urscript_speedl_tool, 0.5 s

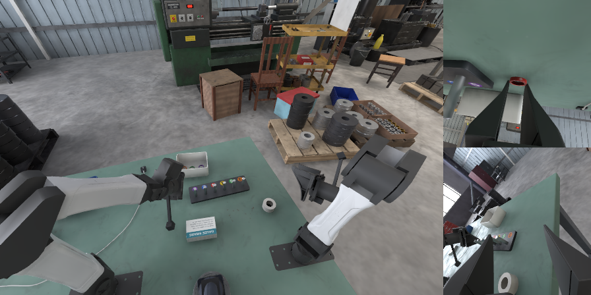R 291 520 437, -73 20 65, 65 53 55, 75. L -178 635 391, 6 77 64, -100 1 8, 23. Camera 1510, 0 69 73, 100 0 0

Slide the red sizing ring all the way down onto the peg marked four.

speedl(in_tool([0.000, 0.000, 0.000, 0.00, 0.00, 0.00]), a=5) # right
rq_move(0) # right
speedl(in_tool([-0.013, -0.002, -0.006, 0.01, -0.02, 0.00]), a=5) # left
rq_move(183) # left
